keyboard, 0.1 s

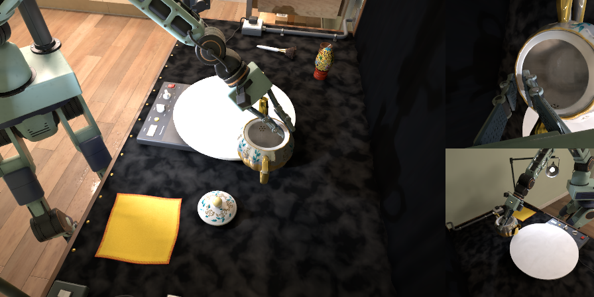R 162 586 572, 66 73 -17, -74 59 -33, 13. Camera 782, 1 76 65, 100 -1 0

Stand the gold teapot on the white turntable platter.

> a7 w22 q1 x13
